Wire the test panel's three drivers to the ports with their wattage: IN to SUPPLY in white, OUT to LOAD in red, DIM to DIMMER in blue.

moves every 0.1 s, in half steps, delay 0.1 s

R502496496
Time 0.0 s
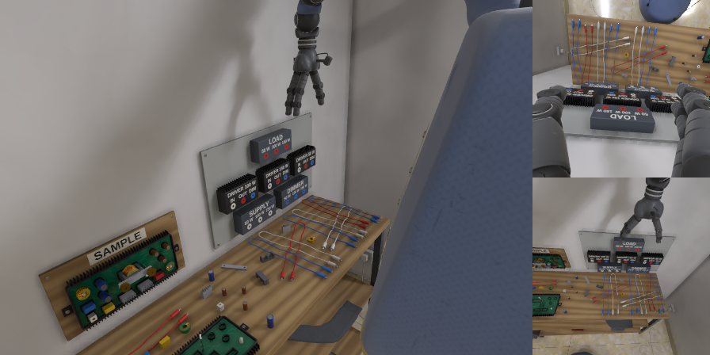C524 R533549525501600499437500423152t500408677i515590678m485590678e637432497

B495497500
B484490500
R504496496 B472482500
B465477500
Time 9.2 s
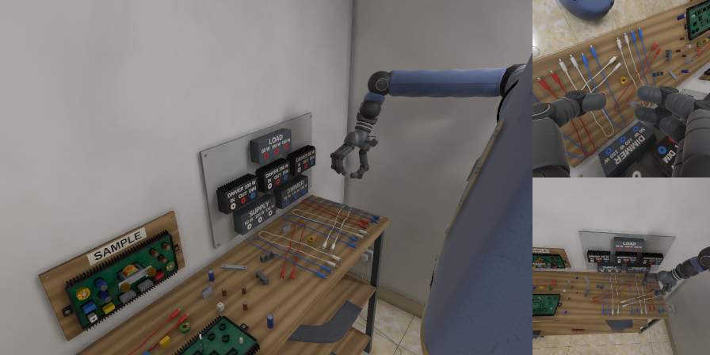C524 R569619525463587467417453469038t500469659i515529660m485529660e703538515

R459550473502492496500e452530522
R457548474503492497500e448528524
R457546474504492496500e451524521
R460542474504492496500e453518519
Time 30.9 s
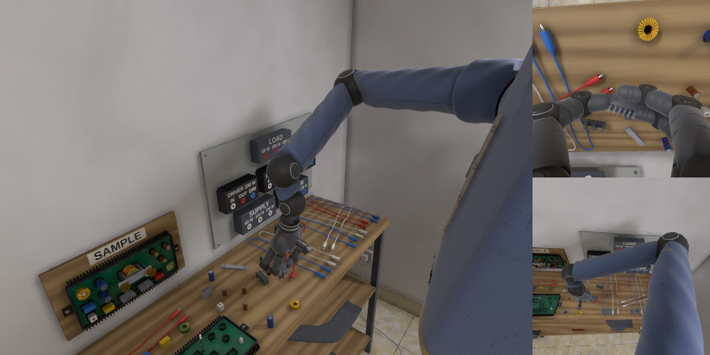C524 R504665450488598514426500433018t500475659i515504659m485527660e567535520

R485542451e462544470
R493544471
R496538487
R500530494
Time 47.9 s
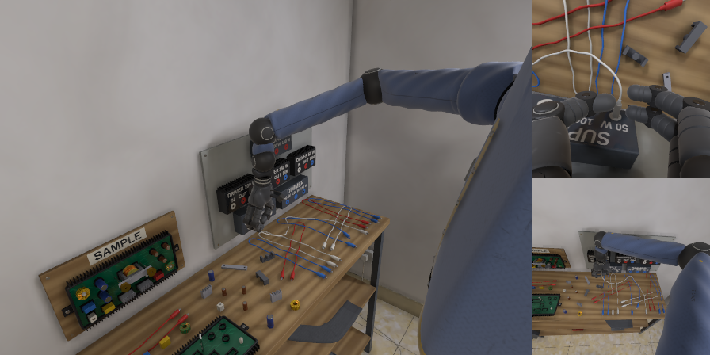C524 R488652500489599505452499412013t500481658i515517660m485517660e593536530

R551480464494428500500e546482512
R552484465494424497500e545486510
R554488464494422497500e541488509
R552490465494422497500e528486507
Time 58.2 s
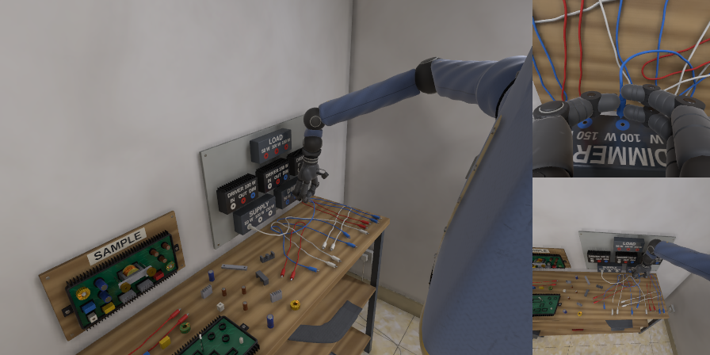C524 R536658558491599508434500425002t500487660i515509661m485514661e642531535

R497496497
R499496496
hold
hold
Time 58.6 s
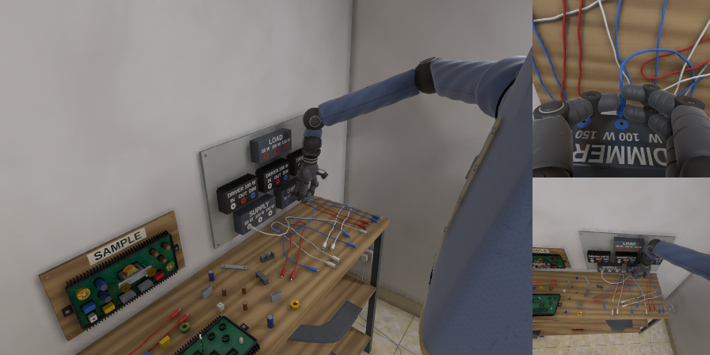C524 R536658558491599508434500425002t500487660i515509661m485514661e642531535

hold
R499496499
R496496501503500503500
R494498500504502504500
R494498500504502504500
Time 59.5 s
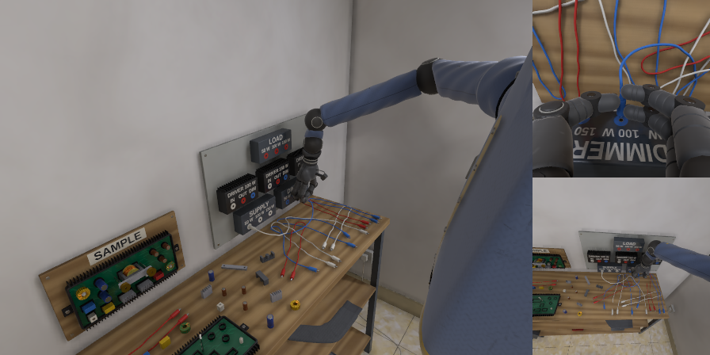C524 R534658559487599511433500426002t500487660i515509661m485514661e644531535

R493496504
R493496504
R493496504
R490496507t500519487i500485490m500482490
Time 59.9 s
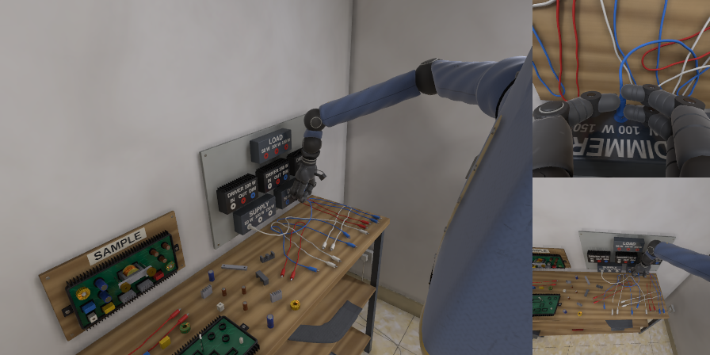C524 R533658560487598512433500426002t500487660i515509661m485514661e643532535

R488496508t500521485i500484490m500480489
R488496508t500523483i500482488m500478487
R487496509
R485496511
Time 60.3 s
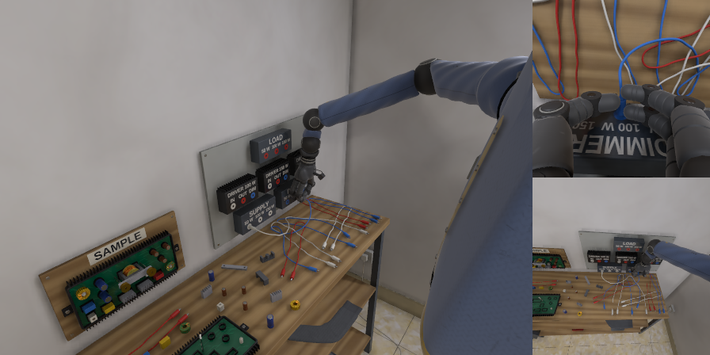C524 R531658562487598512433500425002t500487660i515508660m485514662e641532535

R485496511
R483496513
R481494515
R499498499500500500500
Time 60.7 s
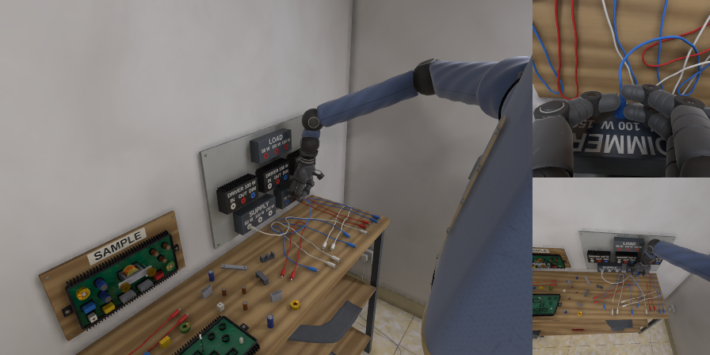C524 R531658562487598512433500425002t500487660i515508661m485514661e640532535

R499496499
hold
hold
hold
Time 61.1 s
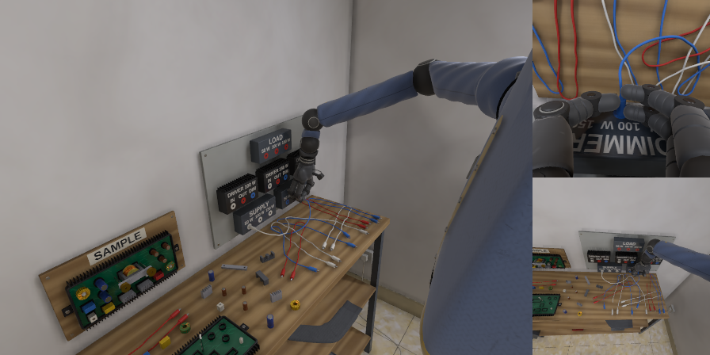C524 R531659562487598512433500425002t500487660i515508661m485514661e641532535

hold
R500496497
hold
hold
hold
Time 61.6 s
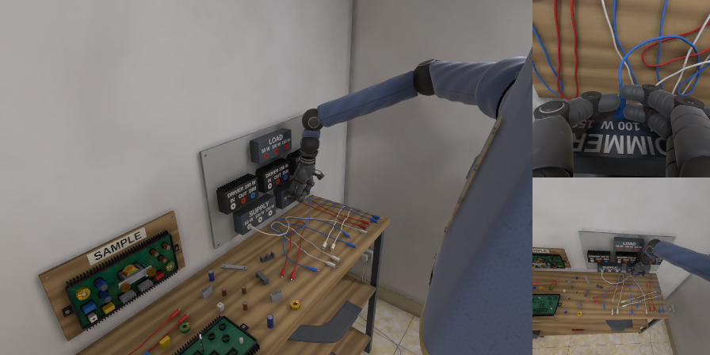C524 R531658562487598512433500426002t500487660i515508661m485514661e641532535

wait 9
Rt500522483i500483488m500479487
Rt500515489i500490493m500486492
Rt500502496i500502498m500496497
Rt500495499i500508500m500502499
Rt500494499i500509500m500503499
Rt500494500i500509501m500504499
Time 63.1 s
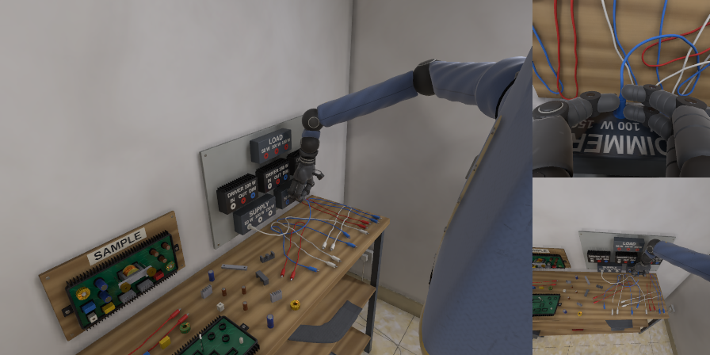C524 R531659562487598511433500425004t500486659i515510659m485514661e641532535

Rt500498500i500504500m500502500
Ri500501500
R502492496i500499500
R507482493
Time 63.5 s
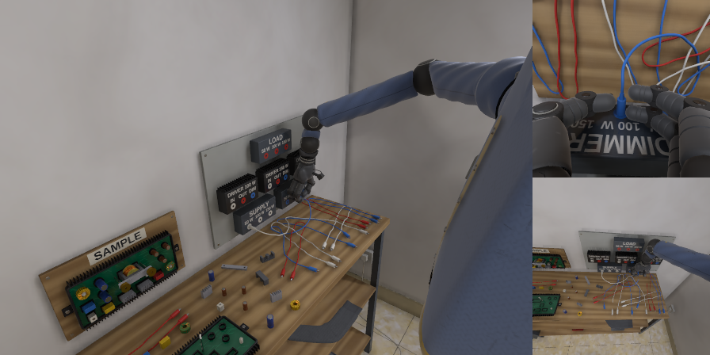C524 R531658562487598511433500425014t500481659i515518660m485517660e641532535

R515472489501498501500
R525468483500488500500
R535466476501474499500
R542466475502458496500
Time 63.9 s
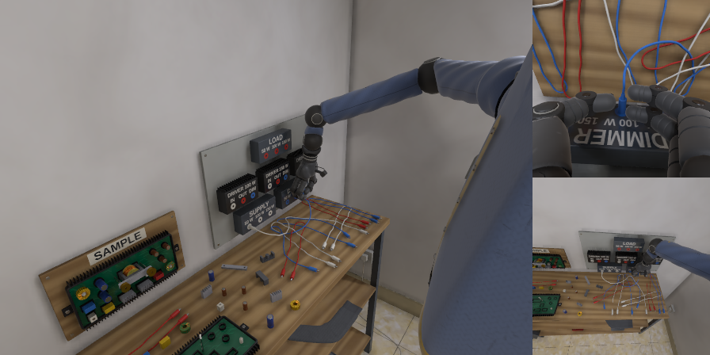C524 R535653559486598511438500421013t500481659i515517660m485517660e649530534

R550470475502442496500
R557474477503432494500e560482491
R563476477503426494500
R566478480504424496500
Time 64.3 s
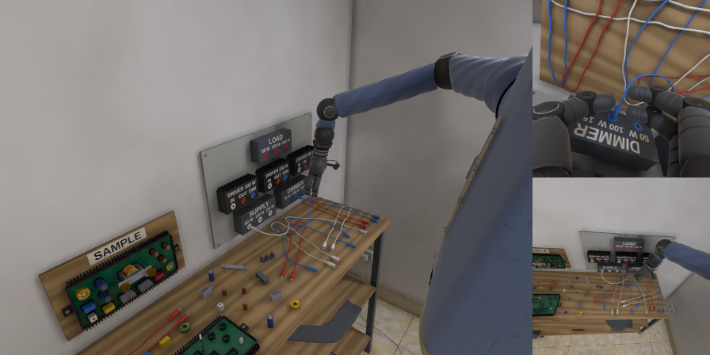C524 R545648555485599508472503404013t500481659i515517660m485517660e658527533

R569482483504424496500
R568484486506424497500
R568488488506424497500e564494481
R571492489504424499500
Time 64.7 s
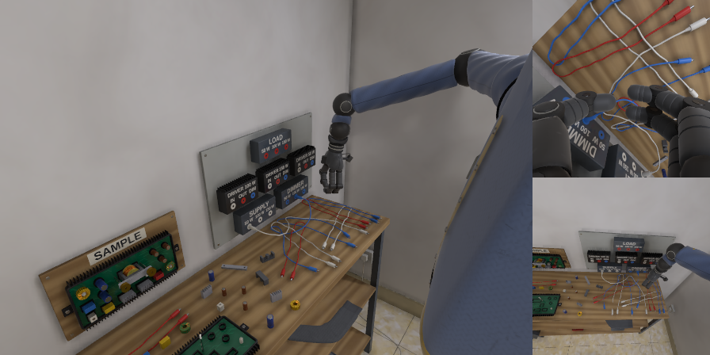C524 R561644551484599502535508407013t500481659i515517660m485517660e677525527

R573492490504422499500
R575496493504424499500
R574498497506424500500
R574502497504424502500
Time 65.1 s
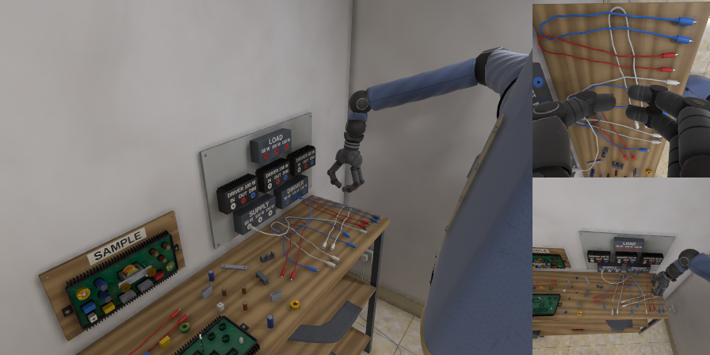C524 R575643550484599497576510436013t500481659i515517660m485517660e687526523

R575504496504424502500
R575508499503424503500
R574512500503424503500
R574516500503426503500
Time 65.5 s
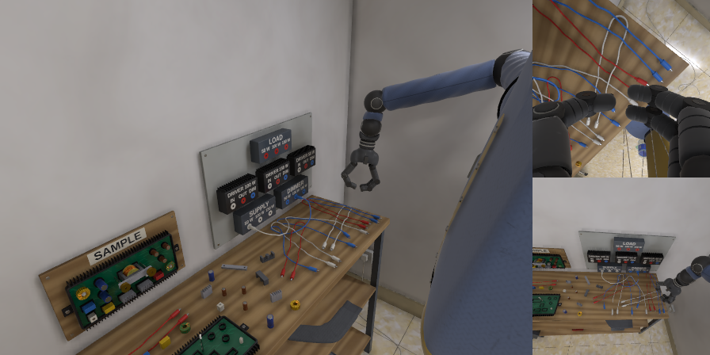C524 R592645549485598491598514487013t500481659i515517660m485517660e699527517

R569518498501428504500
R564520498501434504500
R551522496500442503500
R538524494501452501500
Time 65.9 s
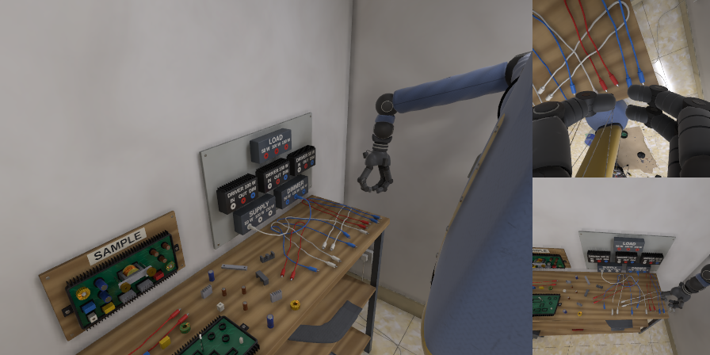C524 R607649550487598485590518539013t500481659i515517660m485517660e707529513

R527522494501462501500
R519518494500474500500
R510510493500482500500
R505504493
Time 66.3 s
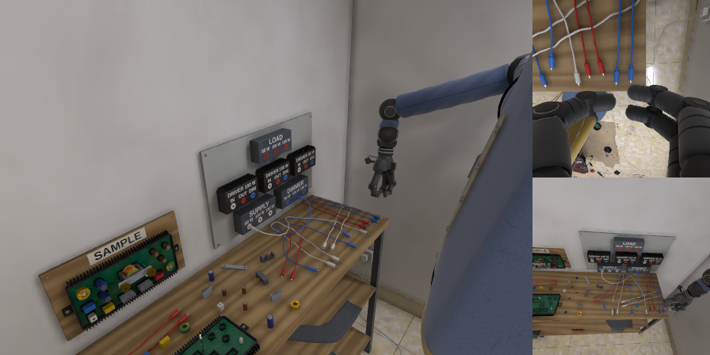C524 R614655549491598482574519565013t500481659i515517660m485517660e707530513

R502498496500498500500
hold
hold
R497508500
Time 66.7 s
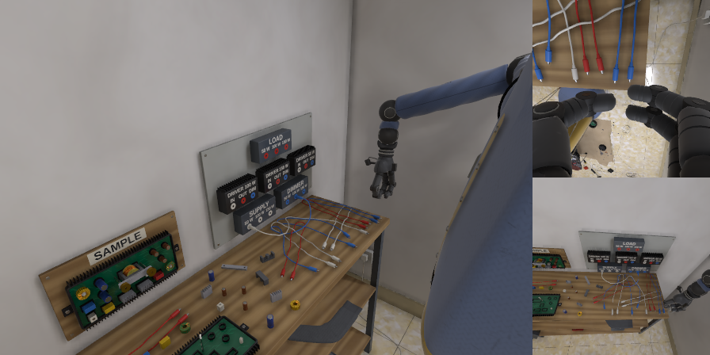C524 R614656549491598482572519567013t500481659i515517660m485517660e707530513

R496520501501502499500
R493530504503504497500
R491538505506504495500
R490546507507506493500
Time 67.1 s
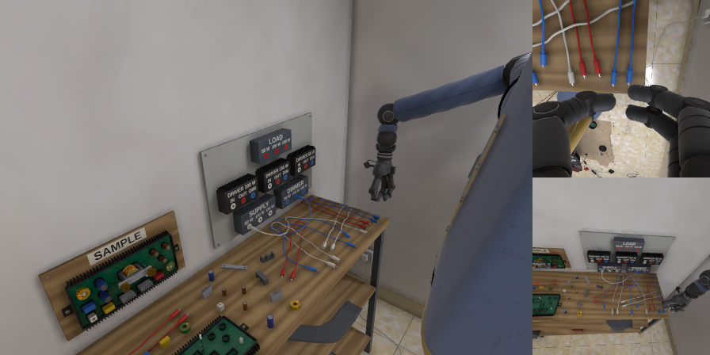C524 R613660549492598482573518566013t500481659i515517660m485517660e704530514

R490552507509508492500
R490552507509508492500
R493550504507506493500
R496544501504502496500e458494522
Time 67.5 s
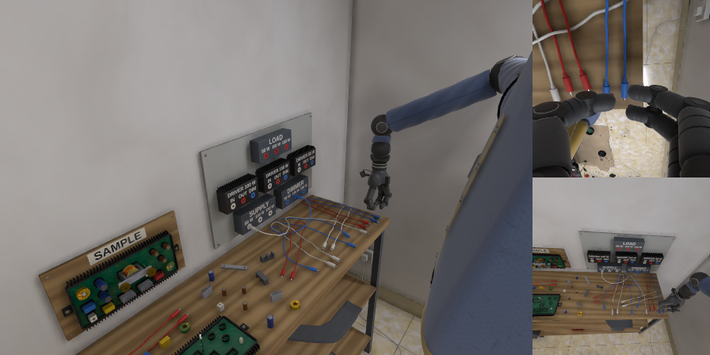C524 R611672552497599487577510562013t500481659i515517660m485517660e697532519

R497534500
R497522500503500500500
R502516496
R500506497
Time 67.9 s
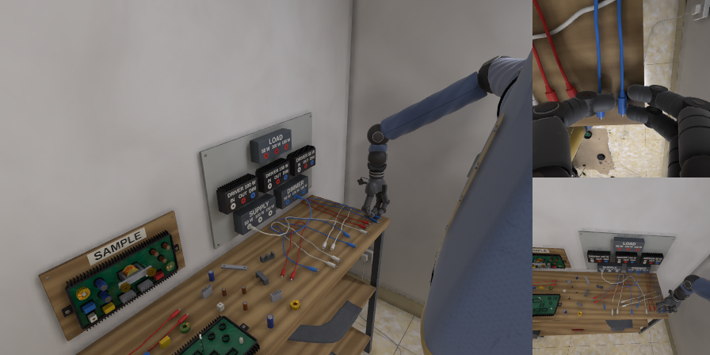C524 R610680552499599489578507562013t500481659i515517660m485517660e690532522

hold
hold
Rt500503501i500496500m500496500
Rt500504501i500495500m500495500
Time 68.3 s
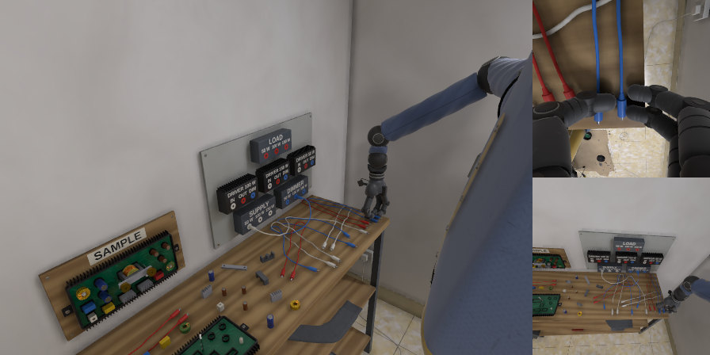C524 R610681552499599490578507562013t500482658i515517660m485517660e690532522

Ri500495500m500495500
Rt500499500i500495500m500499500
Ri500495500m500501500
Ri500495500
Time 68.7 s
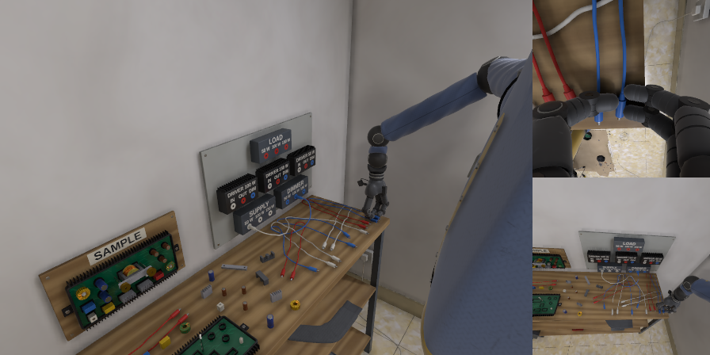C524 R610681552499599490578507562006t500485659i515512660m485514661e690532522

Ri500495500
Ri500494499
Rt500504498i500497498m500497498
Rm500496498
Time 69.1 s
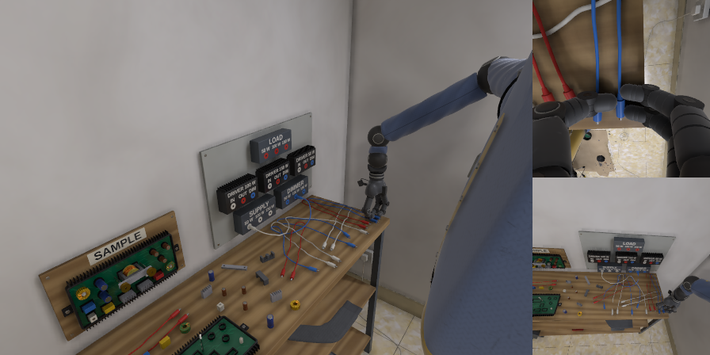C524 R610681552499599490578507562006t500483659i515507661m485515661e690532522

R500496497
R500486497
R497472497500502500500
R492458497500508500500
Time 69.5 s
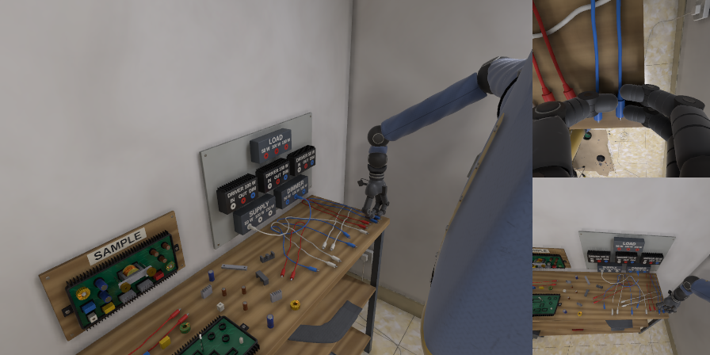C524 R610681552499599490578507562004t500484658i515508660m485513660e690532522

R485450495500516500500t500504499i500497498m500497499
R476446492501530499500
R468444489500544497500t500505498i500496498m500496499
R455444487499558499500i500495498m500495498
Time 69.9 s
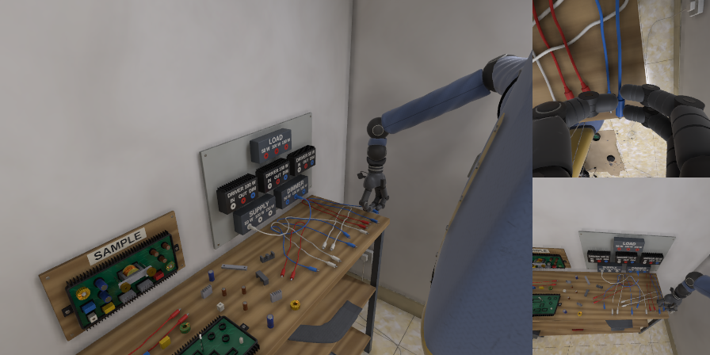C524 R607671552498600490586507551004t500485658i515508660m485513660e693531521

R444448484499566499500t500506497i500495497
R438454481499570499500i500494497m500494497e478490512
R434460479499572499500t500507497e470488514
R433464480499572499500t500508496i500493496
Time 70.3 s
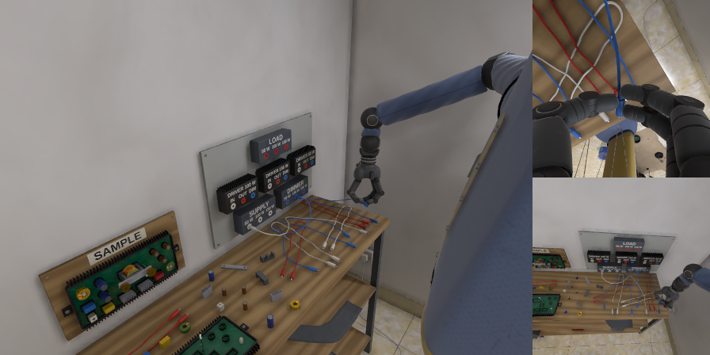C524 R596661549495599491600506507003t500485659i515508660m485513660e691529522

R432470476499572499500m500493497
R432474476499572501500
R430478478499572501500t500509495i500492496m500492496
R430480480497572500500e453498519
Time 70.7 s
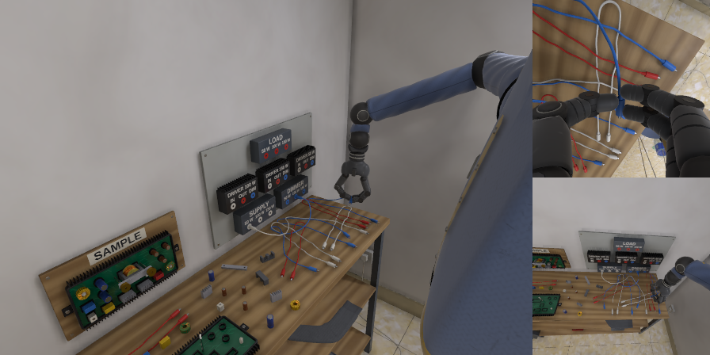C524 R579654545491599494585504448003t500485659i515508661m485513661e682528526

R429484479497572500500t500510494i500491495m500491495e447496519
R427488480499574501500e447498519
R429490482499574501500t500512493i500490494
R430492483499574501500
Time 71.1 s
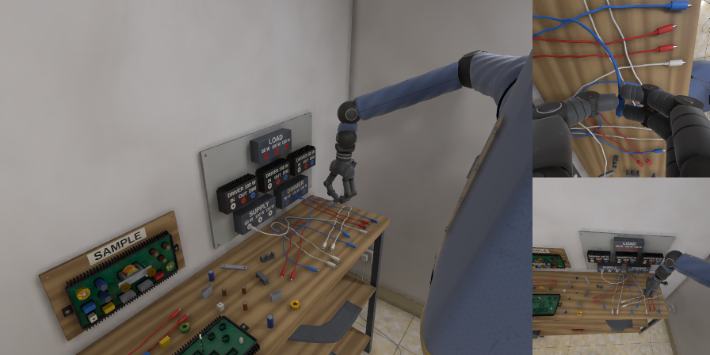C524 R563652541490599498546503411003t500485659i515508661m485513660e669527530

R433498486499574501500i500489494m500490495
R431500490499574501500e433506516
R430502492497574503500t500513492i500489493m500489494
R429504497500572503500
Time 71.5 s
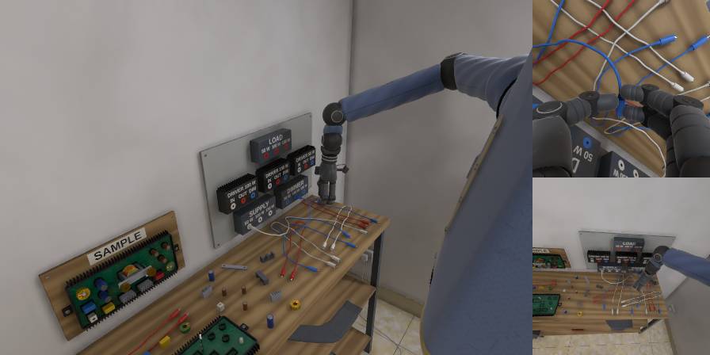C524 R548652539490599502492501400003t500485659i515507661m485513661e655528533

R435510503500570503500t500515491i500488492m500488493
R440510509500564503500
R447512514500554503500e442512505
R453512517500536503500t500516490i500486492m500487493
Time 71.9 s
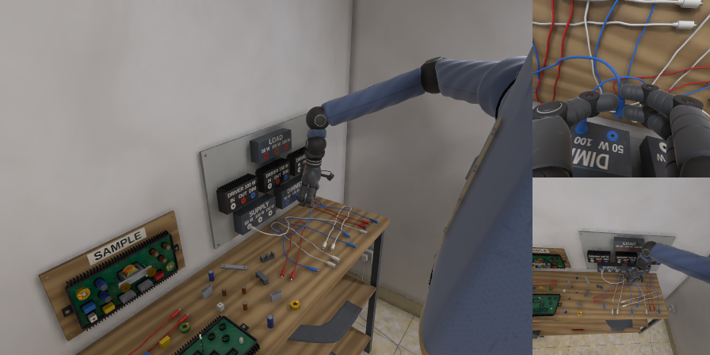C524 R535655541491599506449500414002t500485659i515507661m485513661e644531535

R461512520501520501500
R471510519t500517489i500486491m500486492
R480504513
R488500505500500500500t500518488i500485490m500485491
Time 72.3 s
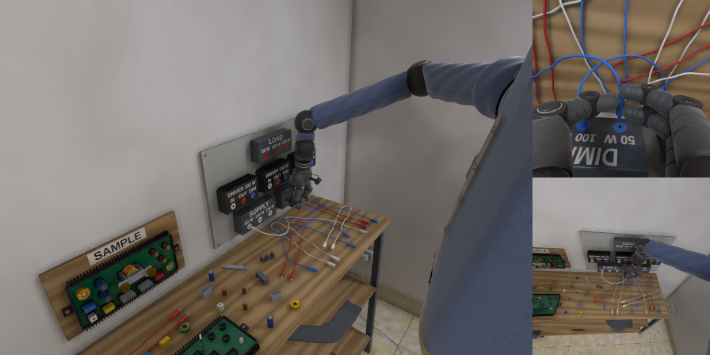C524 R526658546491599507434500425002t500485659i515507661m485513661e633533535

hold
hold
Rt500519487i500484490m500484491
hold
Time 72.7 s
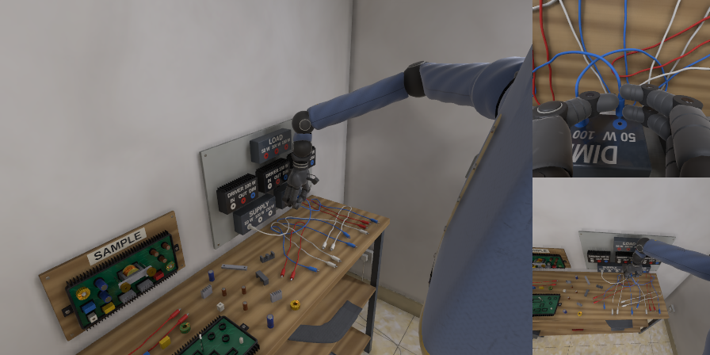C524 R525658546491599507434500425002t500485660i515507661m485513660e633533535

Rt500520486i500483489m500483490
R503498497
hold
R501496499t500522485i500482488m500482490
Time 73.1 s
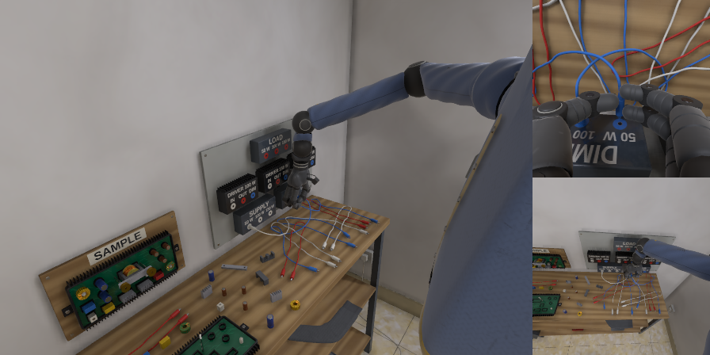C524 R525659547491599507434500425002t500485660i515507661m485513660e633533535

hold
R500496497t500522484m500481489
Rt500523483i500481487
R499496499
R494496500501502501500i500480487m500480488
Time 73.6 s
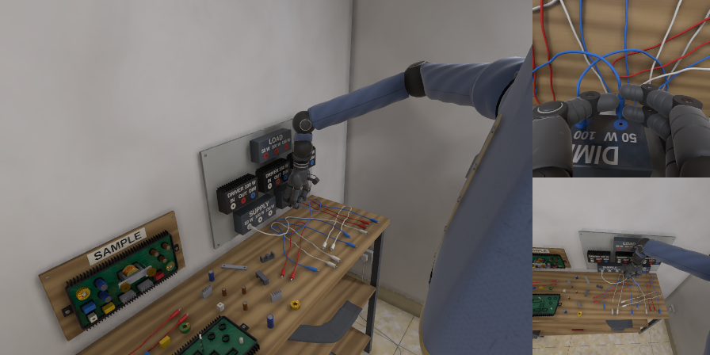C524 R525658547491599507434500425002t500485660i515507661m485513661e633533535

R492496500501504501500
R492496500501504501500
R491496503
R493496504501500501500
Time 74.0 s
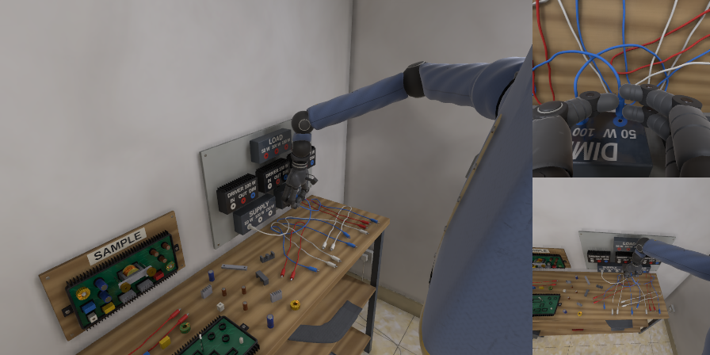C524 R523658548491599508432500426002t500485660i515507661m485512661e632534535

R493496504
R493496504
R491496505
R490496507
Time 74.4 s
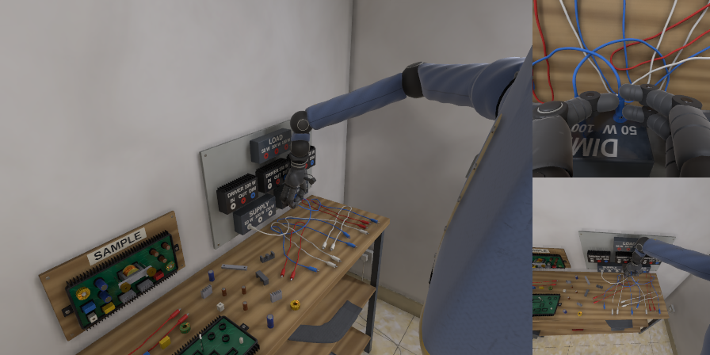C524 R522658549490599508433500426002t500485660i515507661m485513661e631534535

R488494508
R488496508
R487496509
R487494509
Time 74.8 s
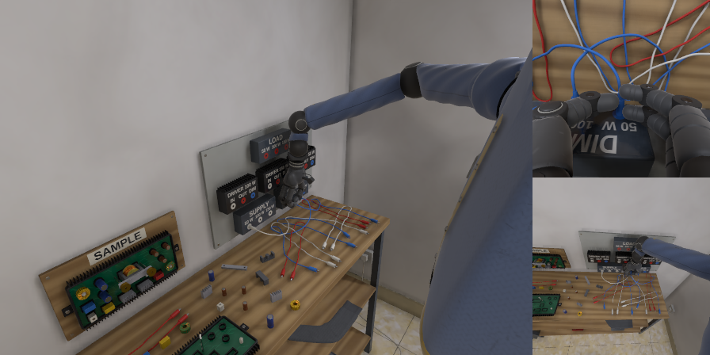C524 R521658550490599508433500426002t500485660i515507661m485513661e629534535

R487494512e482496501
R484494515
R482494516
hold
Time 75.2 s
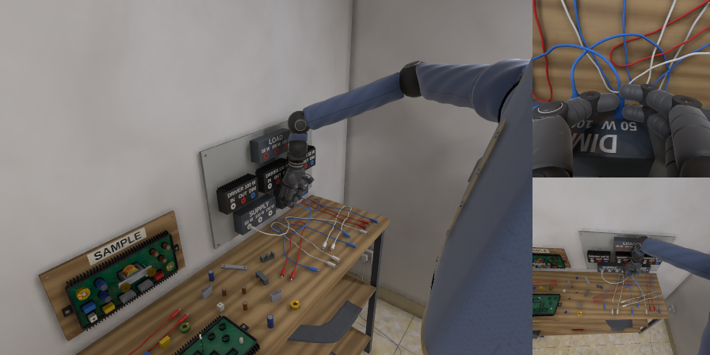C524 R521659550491599508433500426002t500485660i515507661m485513661e628534535

R500496500
hold
hold
R497496500500500500500
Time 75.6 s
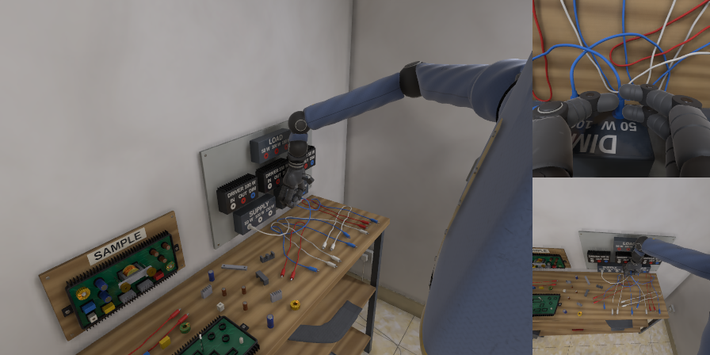C524 R521659550490599509433500426002t500485660i515507661m485512661e629534535

hold
hold
R502496496
hold
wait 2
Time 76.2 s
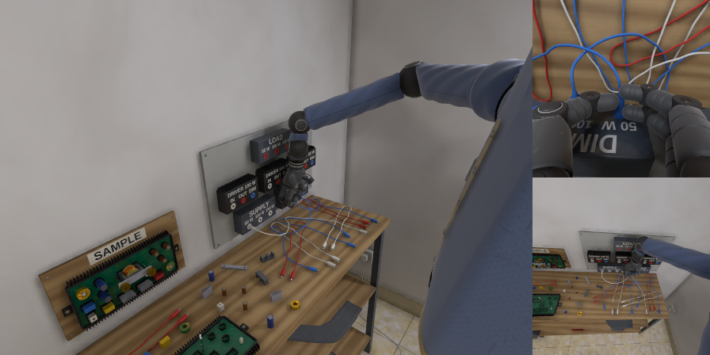C524 R521659550490599508433500426002t500485660i515506661m485512661e629533535

Rt500523483i500481487
Rt500515489i500491492m500488493
Rt500503496i500504497m500499498
Rt500496498i500510498m500504499
Ri500511499m500505499
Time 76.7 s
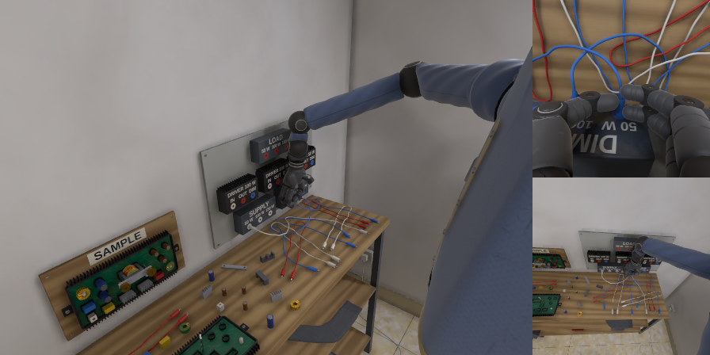C524 R521659550490599508433500426003t500485659i515509660m485513661e629533535

Rt500495500
Rt500498500i500503500m500502500
Ri500500501
R502492496
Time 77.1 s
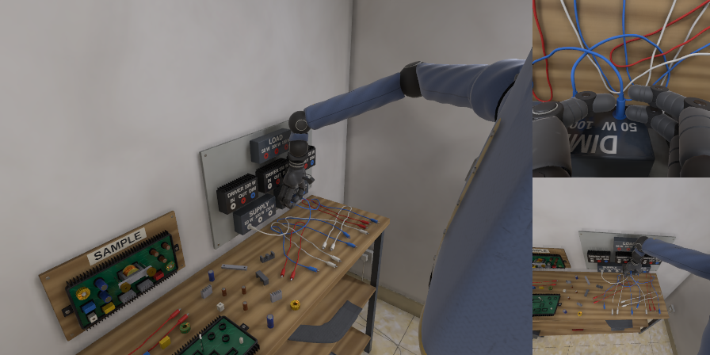C524 R521658550490599508433500426014t500481658i515518660m485517660e629533535

R507482493
R515472489500496500500
R525468480500486500500
R532470473499474501500
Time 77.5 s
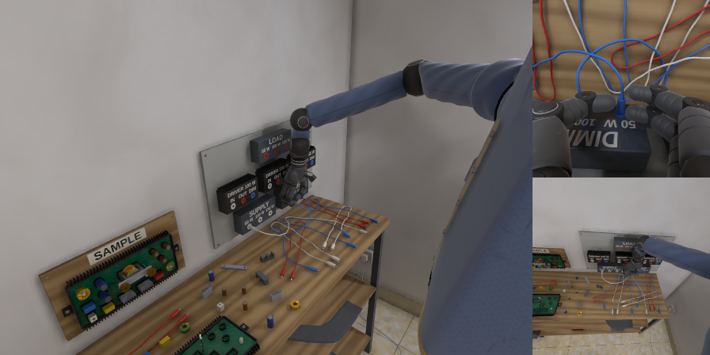C524 R524654548490599508436500423014t500481658i515517660m485517660e634531535

R539472469496458501500
R544476468494442500500
R547478465494430500500
R548482464494426500500e545482496
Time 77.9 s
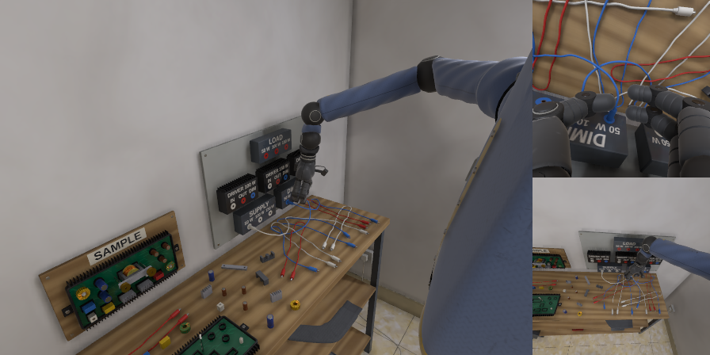C524 R533649541487599500472497404014t500481658i515517660m485517660e646529534

R549484465494424497500
R548488464494422497500
R548492466493422495500
R549494468495424494500e507488499
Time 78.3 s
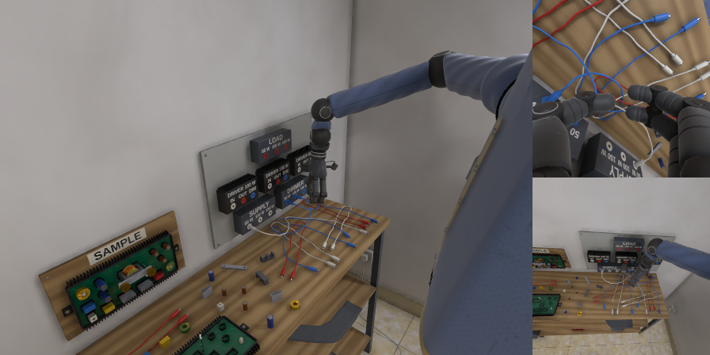C524 R544647533491599490529493405014t500481658i515517660m485517660e652526534

R547496468495422494500e497486500
R545498469496422493500e490492501
R545500469496422493500e486488502
R547506468497422491500
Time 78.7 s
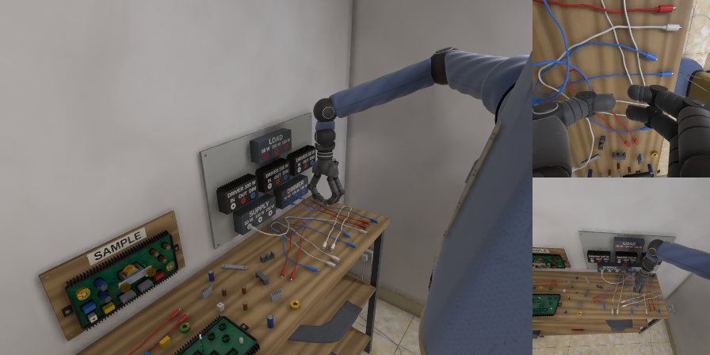C524 R554647527502599485576488436014t500481658i515517660m485517660e652523534

R544508471499422493500
R544514471500422492500
R544516471500424492500
R542522472502426493500e483498502
